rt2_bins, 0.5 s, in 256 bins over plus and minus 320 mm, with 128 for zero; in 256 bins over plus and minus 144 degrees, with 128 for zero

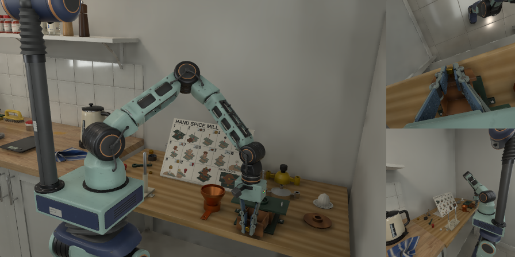R 241 -439 41, -1 -4 -100, 7 100 -4, 16. Base. Camera -745 -656 706, 87 39 -29, 42 -91 3

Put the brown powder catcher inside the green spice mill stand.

0 115 130 127 129 129 125 255 128 128 128
